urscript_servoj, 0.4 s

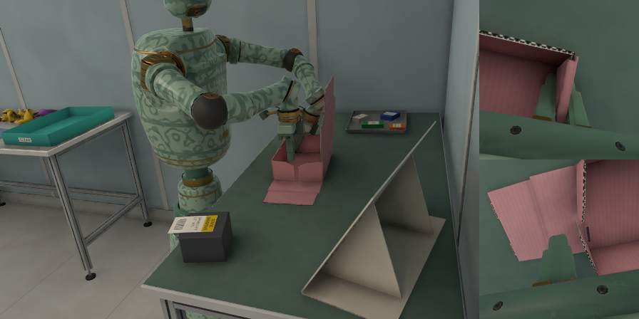R joints 81 41 -86 109 111 -107 101, 439 -173 111, -1 0 -100, -1 100 0, 0. L joints 82 26 -104 87 131 -98 90, 388 118 29, -44 0 -90, -1 100 0, 9. Torso joints 344. Base. Camera 726 -1304 595, -35 86 -38, 94 33 -12
servoj([1.4091, 0.7239, -1.4964, 1.9075, 1.9398, -1.8714, 1.7630]) # right
rq_move(255) # right
servoj([1.4313, 0.4454, -1.8128, 1.5228, 2.2840, -1.7127, 1.5712]) # left
rq_move(235) # left
set_torso([0.344])
set_base([0.000, 0.000, 0.0000])

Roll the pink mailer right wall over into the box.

servoj([1.3707, 0.8301, -1.4708, 1.9019, 1.9123, -1.8411, 1.6359]) # right
rq_move(254) # right
servoj([1.4145, 0.4327, -1.8155, 1.4947, 2.2869, -1.7138, 1.5556]) # left
rq_move(239) # left
